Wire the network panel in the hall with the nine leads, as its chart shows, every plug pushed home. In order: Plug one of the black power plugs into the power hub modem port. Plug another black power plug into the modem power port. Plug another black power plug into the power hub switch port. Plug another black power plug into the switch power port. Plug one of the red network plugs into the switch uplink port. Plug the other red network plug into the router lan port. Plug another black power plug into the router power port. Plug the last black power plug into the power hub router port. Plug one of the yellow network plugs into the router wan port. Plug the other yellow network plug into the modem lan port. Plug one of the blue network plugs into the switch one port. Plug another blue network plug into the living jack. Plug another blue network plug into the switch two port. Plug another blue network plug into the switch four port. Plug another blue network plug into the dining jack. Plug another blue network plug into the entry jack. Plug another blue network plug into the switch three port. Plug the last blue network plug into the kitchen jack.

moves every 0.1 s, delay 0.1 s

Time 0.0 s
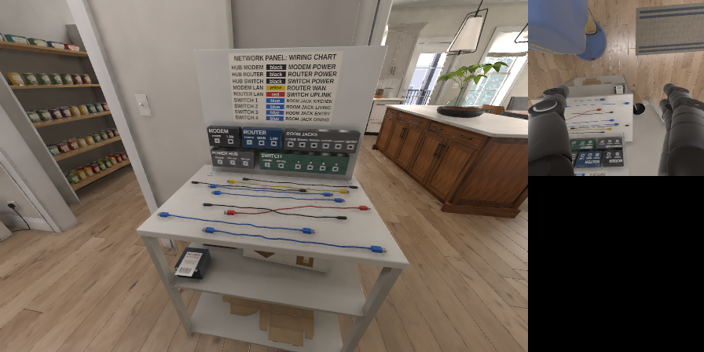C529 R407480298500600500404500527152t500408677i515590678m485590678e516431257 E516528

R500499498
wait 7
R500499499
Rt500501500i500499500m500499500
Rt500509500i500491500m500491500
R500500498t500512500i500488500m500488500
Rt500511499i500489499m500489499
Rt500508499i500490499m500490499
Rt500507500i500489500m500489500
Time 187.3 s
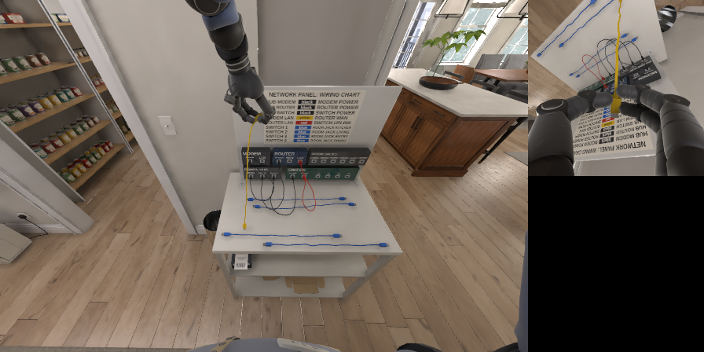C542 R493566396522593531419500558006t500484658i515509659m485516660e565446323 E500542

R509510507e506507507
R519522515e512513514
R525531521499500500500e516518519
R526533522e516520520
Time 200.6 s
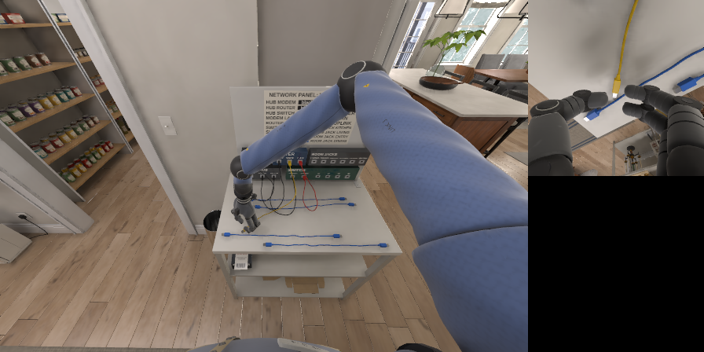C542 R475694374495600493576500435022t500477658i515522660m485521660e563538373 E500542

R504515505e511526502
R501515502501501499500e500520501
R499515500e495516501
R497510500e496510501
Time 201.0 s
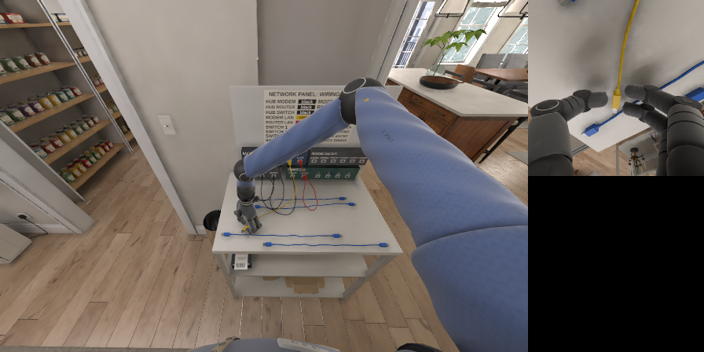C542 R476700375495600494574499433022t500477658i515522660m485521660e564545374 E500542

R496503502
R496500502
R496497502
R495495503
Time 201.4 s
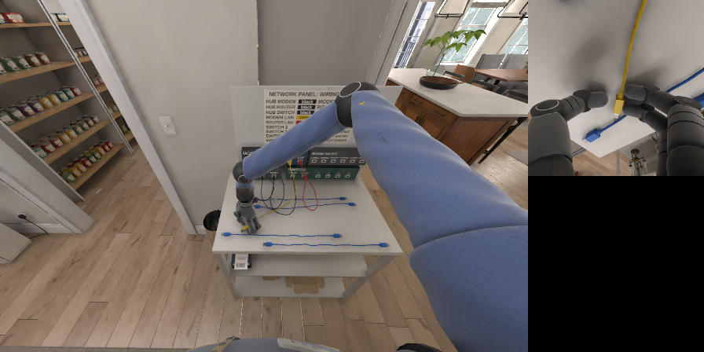C542 R475701377495600494574499433022t500477658i515522660m485521660e563546374 E500542

R495495503
R493495504
R492495505
R492496505
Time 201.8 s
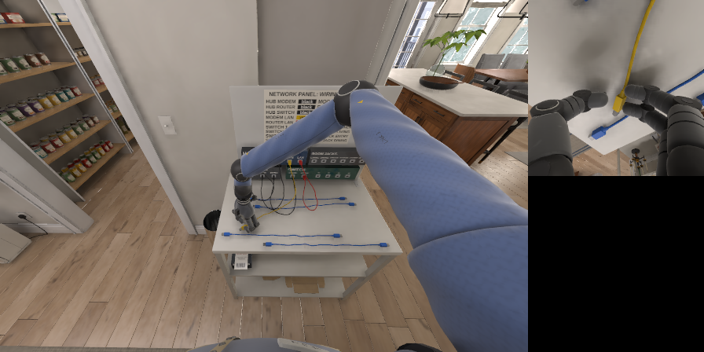C542 R473699379495600494574499433022t500477658i515522660m485521660e561546374 E500542

R492497505
R492499506
R493500505
R495500502
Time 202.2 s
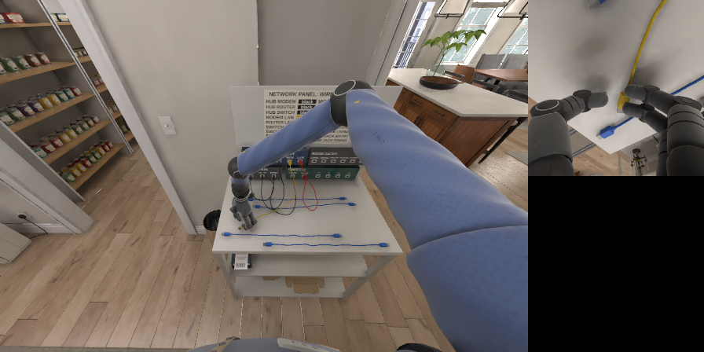C542 R470699382495600494574499433022t500477658i515522660m485521660e559546374 E500542

R498499499
R502499496
R505498493
R506499493
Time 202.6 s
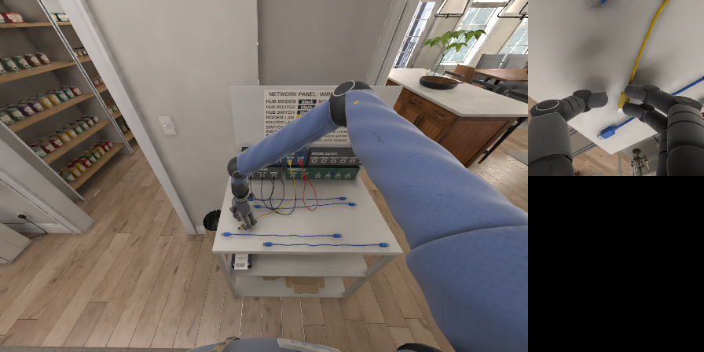C542 R471699380495600494574499433022t500477658i515522660m485521660e560546374 E500542

R505501494
R504504496
R502504497
R501503497
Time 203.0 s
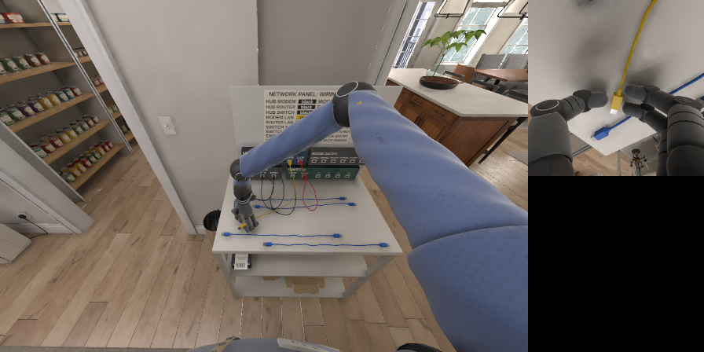C542 R473701379495600494574500433022t500477658i515522660m485521660e561547374 E500542

R500502498
hold
hold
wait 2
R499499499500501500500
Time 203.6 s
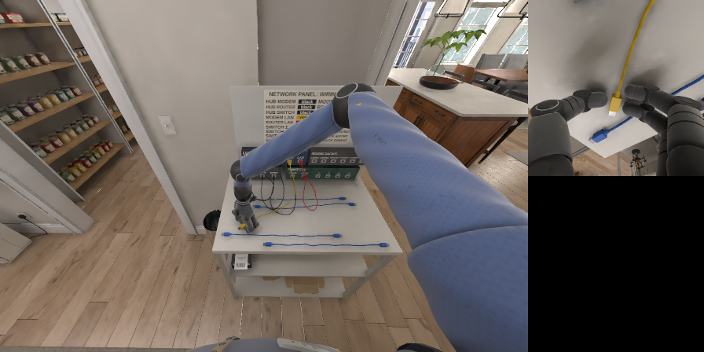C542 R473702379495600494574500433022t500477658i515522660m485521660e561547374 E500542

R499501499500505500500
R500503499500510500500
hold
hold
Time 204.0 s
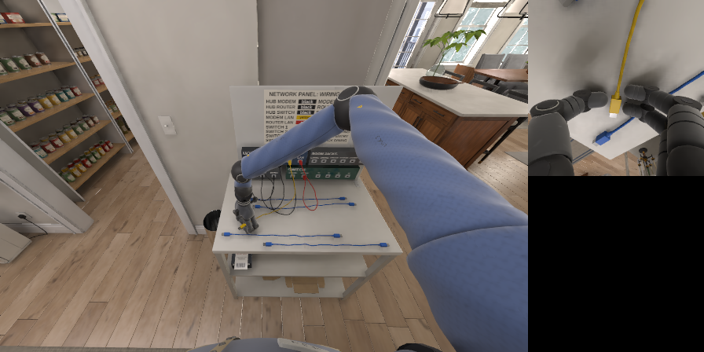C542 R473702379495600494568499426022t500477658i515521659m485521660e563550374 E500542

hold
hold
Rt500504500i500497501m500496500
Rt500505500m500495500
Ri500496501
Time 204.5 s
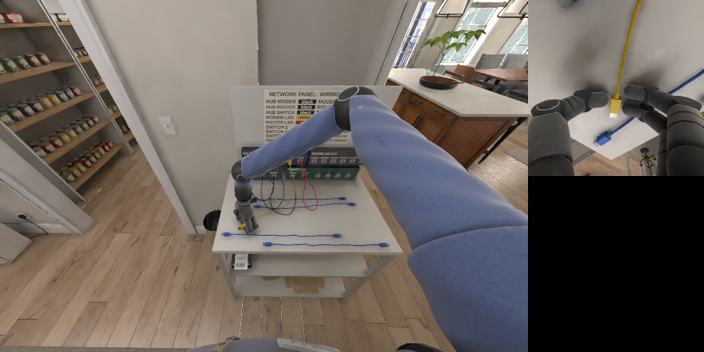C542 R473702379495600494568499426017t500480658i515519659m485519660e563550374 E500542

Rt500504500i500496501m500495500
Ri500496501m500495500
Rt500498500i500496501m500501500
Ri500496501m500501500
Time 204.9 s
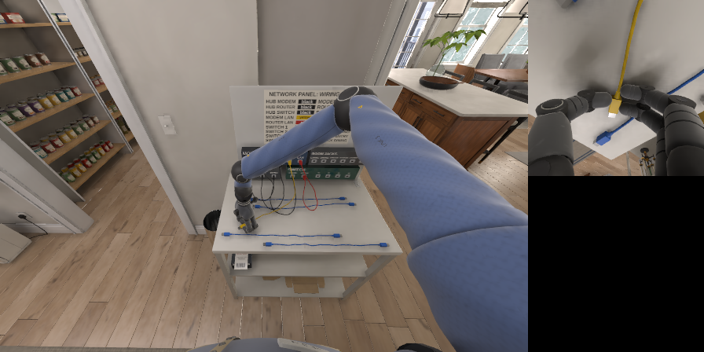C542 R473702379495600494568499426011t500482659i515515660m485515660e563550374 E500542

Ri500495501
Ri500495500
Ri500495500
Ri500495500
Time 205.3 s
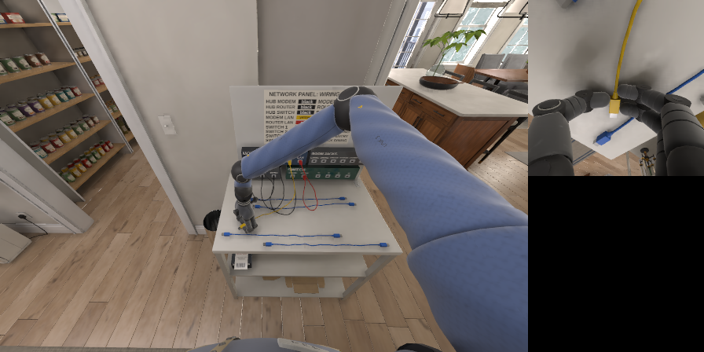C542 R473702379495600494568499426011t500479659i515510660m485517660e563550374 E500542

hold
Rt500503499i500500499m500498499
Rt500506498i500499499m500496498
Rt500508497i500497498m500494498
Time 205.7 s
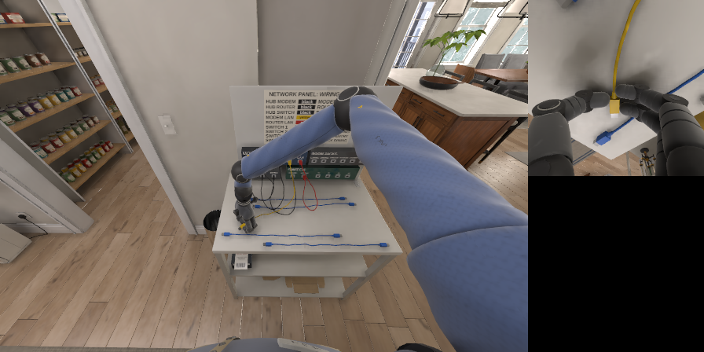C542 R473702379495600494568499426009t500480658i515509659m485516660e563550374 E500542

R499500499500501500500m500495498
Ri500496498m500495498
hold
Rt500506497
hold
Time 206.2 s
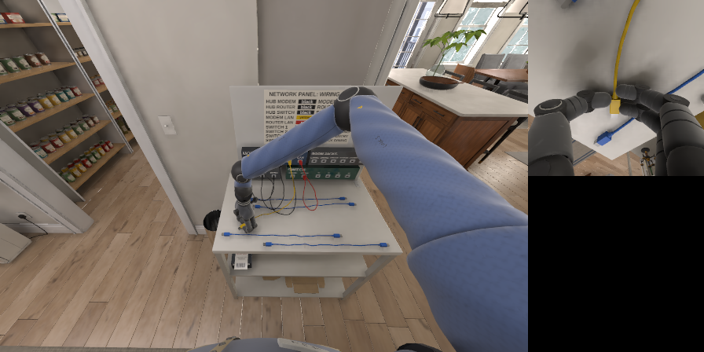C542 R473702379495600494567499426008t500482658i515509659m485516660e563550374 E500542

hold
R499495499t500509496i500493497m500492496
R499491499t500513493i500490495m500489494
R499482500501501500500
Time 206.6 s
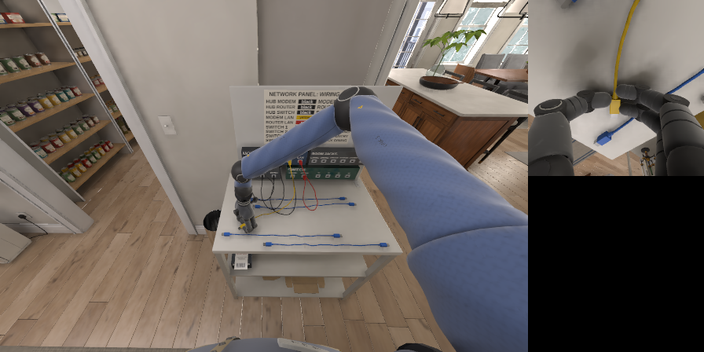C542 R473701379495600494567499426007t500482658i515509660m485516660e563549374 E500542

R500475501500504500500t500513493
R501474503500510500500m500489495
R501476504500516500500
R500477505500518500500i500489494
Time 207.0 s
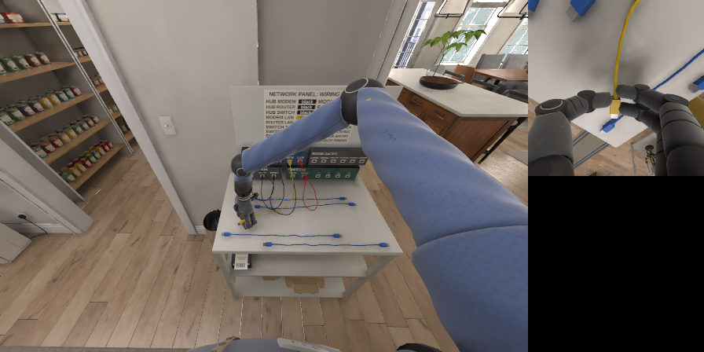C542 R474692380494600496559500419007t500483658i515509660m485515660e568543374 E500542

R500477506499519500500e510491498
R500477506499519500500e510491498
R500477506500518500500
R501477507500518500500
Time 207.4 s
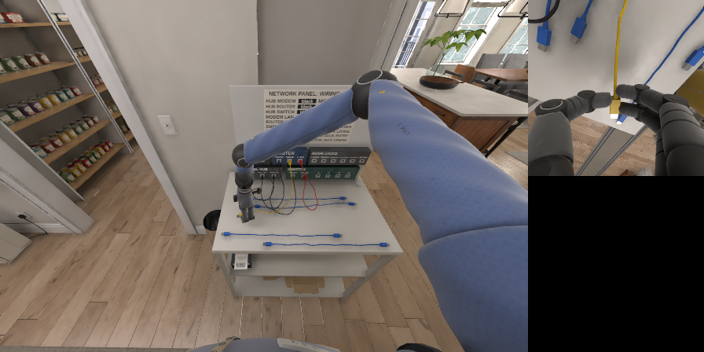C542 R474683382492600496537500407007t500483658i515509660m485515660e572540373 E500542

R502479507499518500500
R502478508499519500500
R501479508500519499500
R502480510500518499500
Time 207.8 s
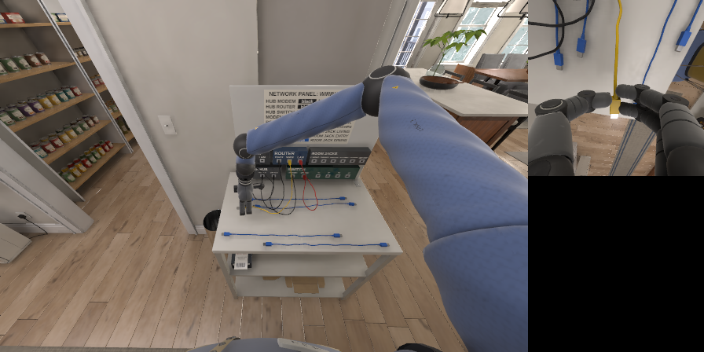C542 R475673387491600498506499400007t500483658i515509660m485515660e577536372 E500542

R503481512500518500500
R504482513500518500500e509495498
R506484514500518500500e507495498
R506486516500519500500
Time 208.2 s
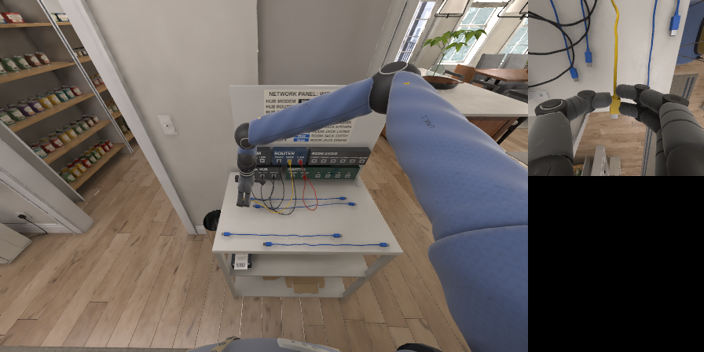C542 R477665392491600501479499402007t500483658i515509660m485515660e581534371 E500542

R507488517500519500500
R508492518500518500500
R509495519500518500500
R510497519500519500500
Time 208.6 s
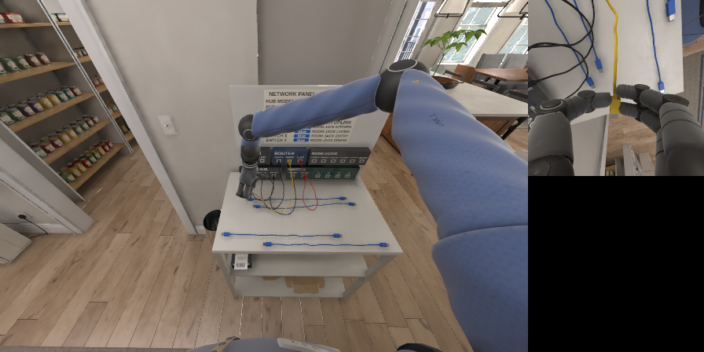C542 R481661400491600503452498412007t500483658i515509660m485515660e585535370 E500542

R510498519501519500500
R510499518501518499500e504505500
R509498519500518500500e503504500
R508497519500518500500
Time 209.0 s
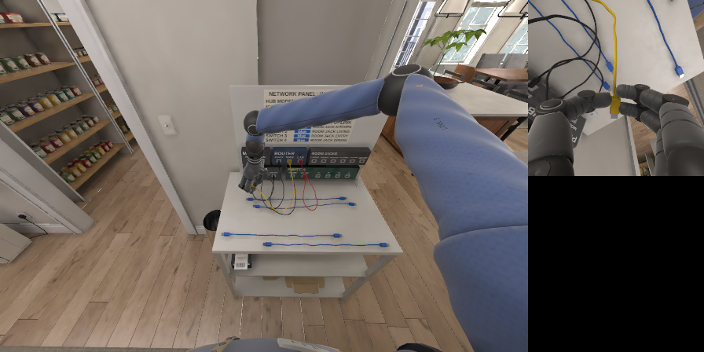C542 R485661409492600505430498429007t500483658i515509660m485515660e587537370 E500542

R509496519501519500500
R509494518501519500500
R509492518501518500500
R508490517500518500500
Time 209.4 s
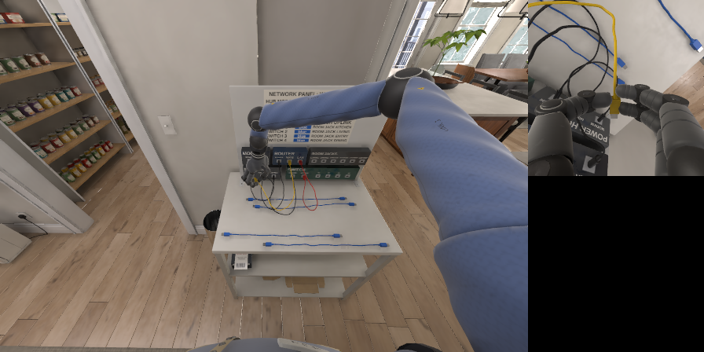C542 R490659418493599507413497452007t500483658i515509660m485515660e589539369 E500542

R508489518500519500500
R506488517501518499500e495499501
R505489518501518499500e494497501
R504491519501518500500
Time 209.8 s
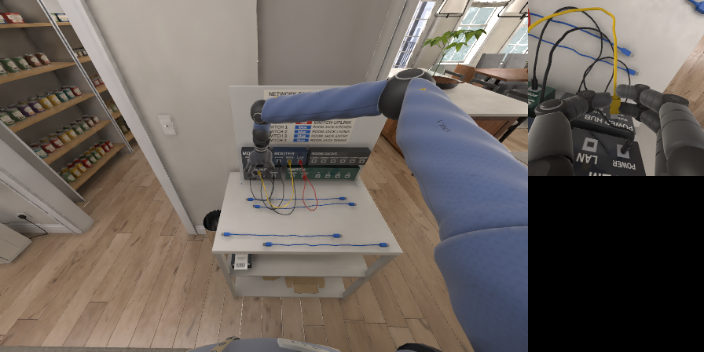C542 R493655426495599509403498477007t500483658i515509660m485515660e588538369 E500542

R503495520501518500500
R502499519500513500500
R501502517500508500500
R500502510
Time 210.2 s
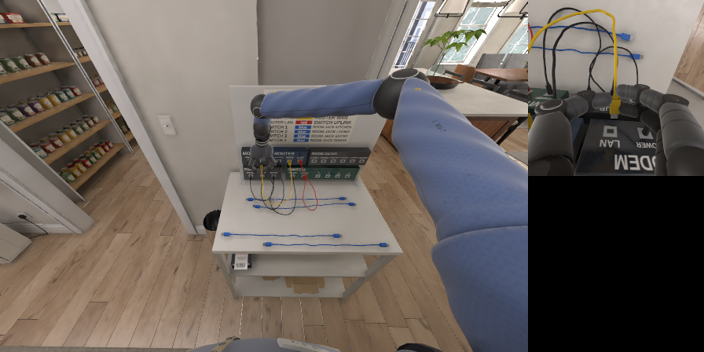C542 R495654434497599510400497499007t500483658i515509660m485515660e586539370 E500542

R499500502501501499500
hold
hold
hold
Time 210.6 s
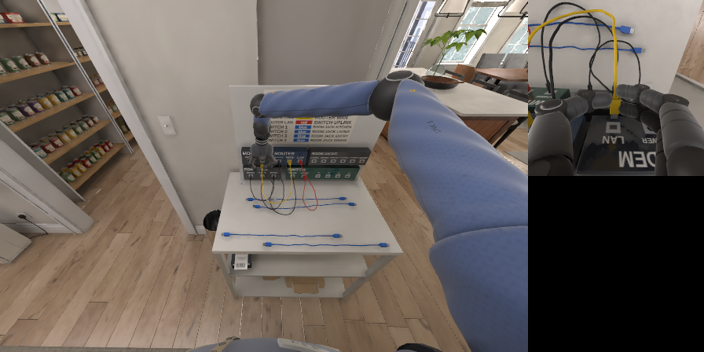C542 R495655436498599510400498502007t500483658i515509660m485515660e584540370 E500542

hold
hold
hold
hold
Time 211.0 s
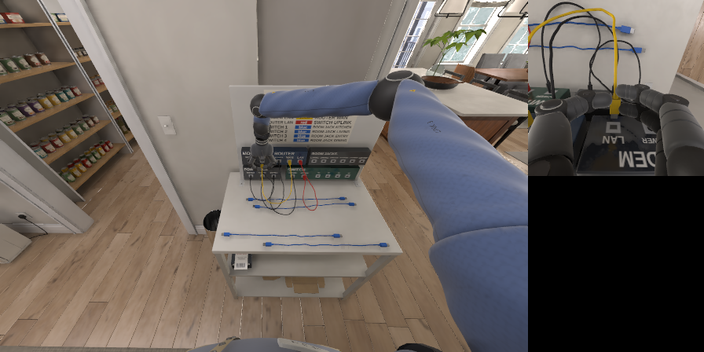C542 R495655437498599510400498502007t500483658i515509660m485515660e584540371 E500542

hold
R499498504499500501500
R500499510498499501500
R500499512
R499499511
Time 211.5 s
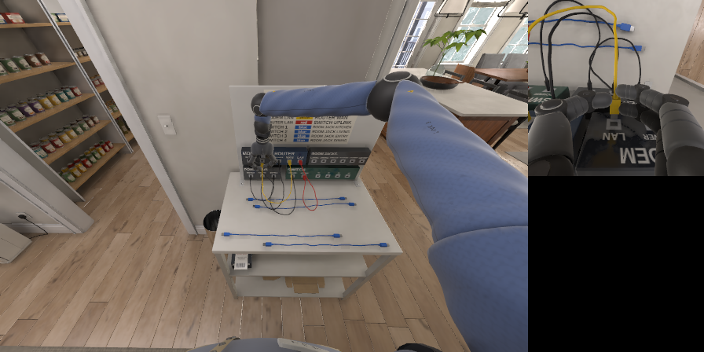C542 R496655440497600508400497501007t500483658i515509660m485515660e583541371 E500542

R498499508
R499498506
R500498504
hold
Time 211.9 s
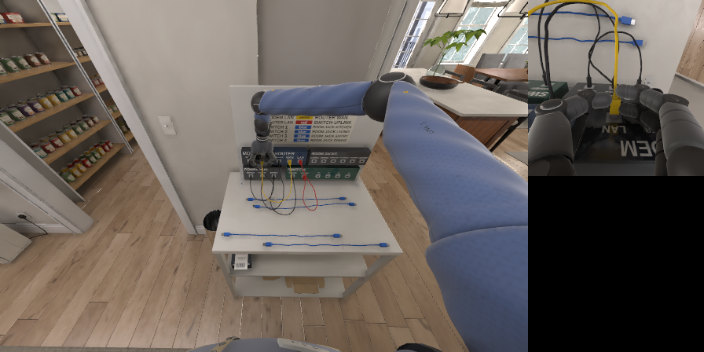C542 R496654443497600509400497501007t500483658i515509660m485515660e581541372 E500542

hold
hold
hold
R499499502
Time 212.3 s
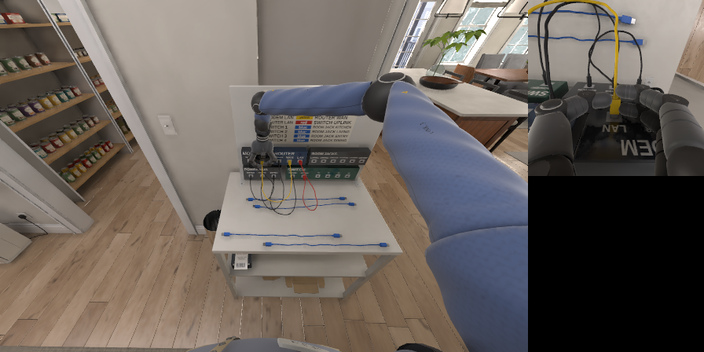C542 R496655444497600509400497501007t500483658i515509660m485515660e581541372 E500542

R499499504
R499499505
R500499505500499500500
R500499507
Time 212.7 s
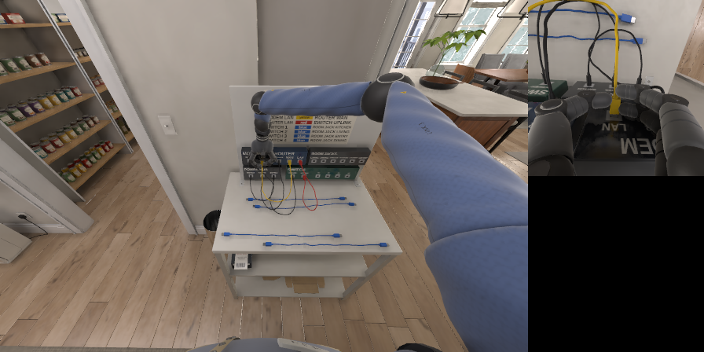C542 R496655445497600509400496500007t500482658i515509660m485515659e580541372 E500542

R500499508
R499499509
R499500510
R500500508
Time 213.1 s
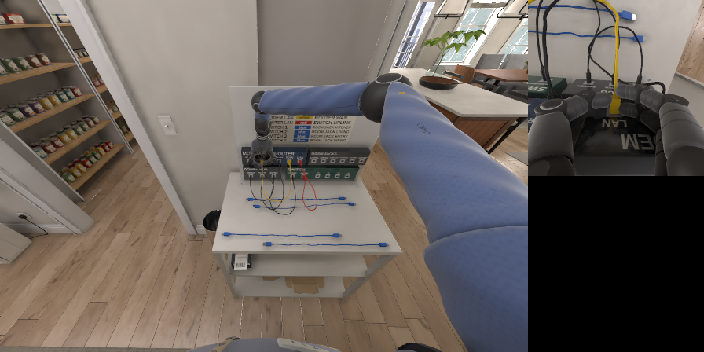C542 R495655447496600509400496500007t500482658i515509659m485515659e579542373 E500542

hold
hold
R500500502e497496500
R500500498e499497500
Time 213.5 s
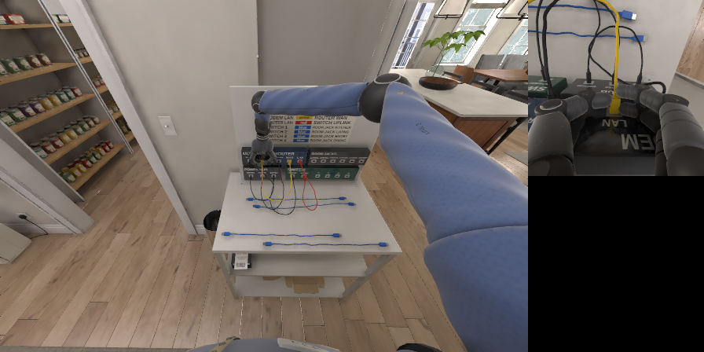C542 R496654447496600509400496500007t500482658i515509659m485515659e579541373 E500542

R500500497t500509496i500494497m500493497
Rt500502498i500504499m500499499
R500499498t500497500i500510500m500504500
Rt500497501i500510501m500504501
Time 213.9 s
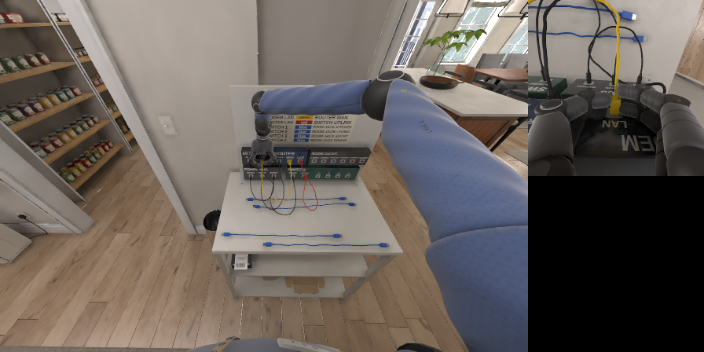C542 R496654446496600509400496500010t500482658i515512659m485517659e580540371 E500542

Rt500497501i500509501m500504501
Ri500503501
Rm500501500
R499497498m500499500
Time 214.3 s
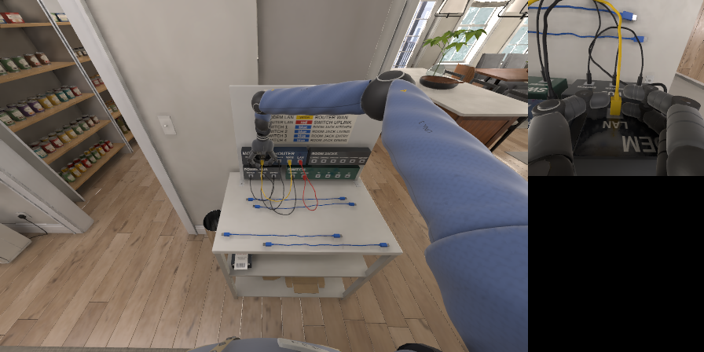C542 R496655445497600509400496500019t500479658i515520660m485520660e580540371 E500542

R499492495m500499500
R499487491t500498500i500502500m500502500e500490499
R501487481m500502500e508487497
R504490471500502499500e515492496
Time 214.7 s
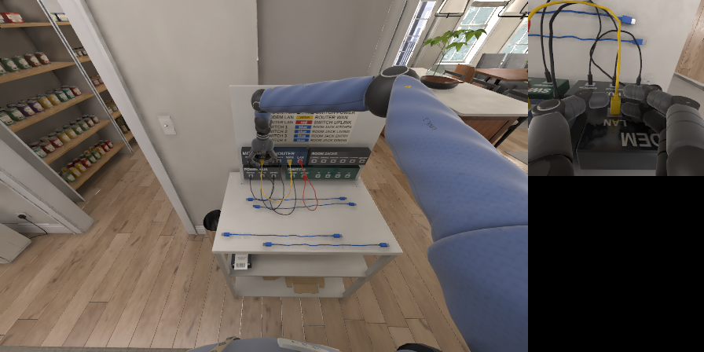C542 R496651443497600509400497500020t500478659i515520660m485520660e581538371 E500542

R510497461500507499500e521491494
R514502455499512500500e525487492
R519507453499514500500e529496492
R524510455499514500500e532506492
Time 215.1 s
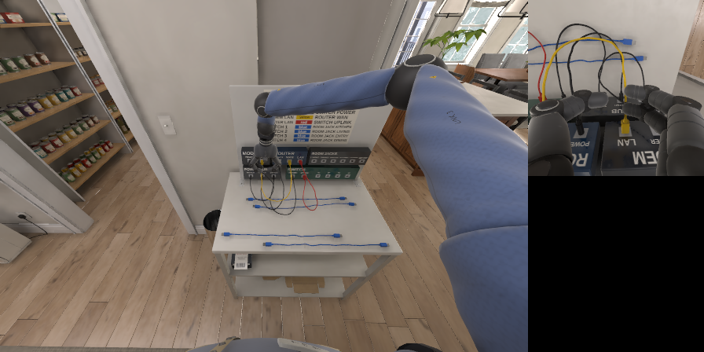C542 R502652424498599510401497515022t500477659i515521660m485521660e594531367 E500542

R532512462499514499500e537510490
R539511469499514499500e539510488
R543510475499514500500e539509486
R546509479499514500500e540509484
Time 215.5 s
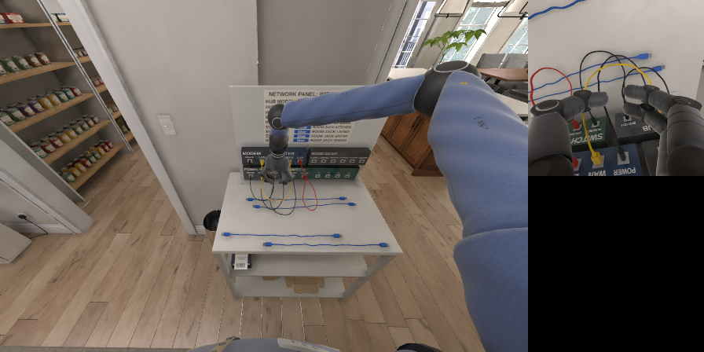C542 R519657410501600510407497536022t500477659i515521660m485521660e611534362 E500542

R547509482499514499500e539508483
R548509484499514499500e540510481
R549508486499514499500e540508479
R550507487499514499500e538508478
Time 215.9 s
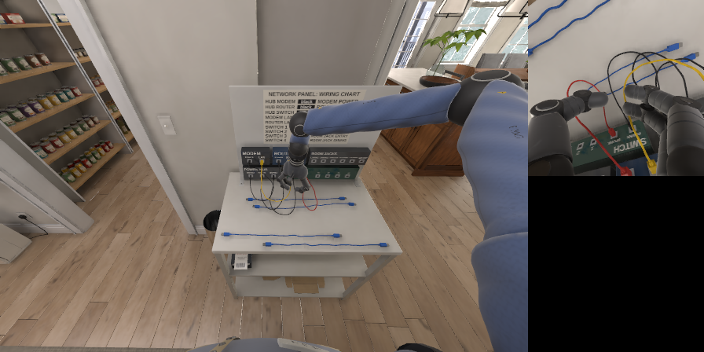C542 R540661403503600508416498555022t500477659i515521660m485521660e628537353 E500542

R549506489499514499500e537507477
R550507490499514499500e536509476
R550507491500514499500e536507474
R550507492500514500500e534507473
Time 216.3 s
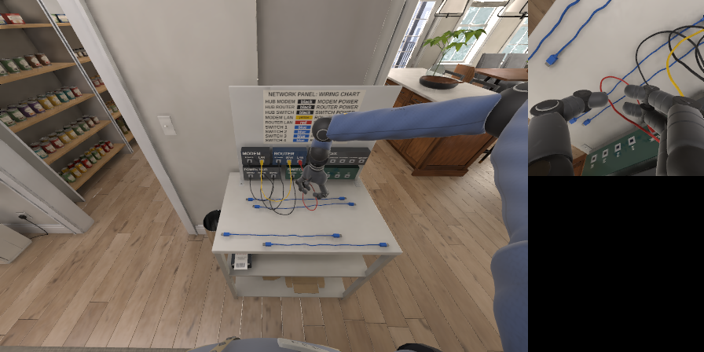C542 R559665400505600507428499569022t500477659i515521660m485521660e640540345 E500542

R550507493500514500500e533508472
R550507493499514499500e529508474
R550507494499514499500e526508475
R549507496500514499500e527508473
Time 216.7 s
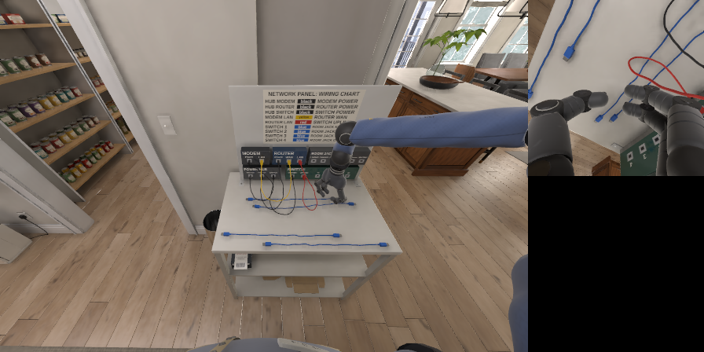C542 R584669397506600505446499584022t500477659i515521660m485521660e657543331 E500542

R549508497500514499500e525510474
R550509498500514499500e521509476
R550509502500514499500e517506480
R549510505500514499500
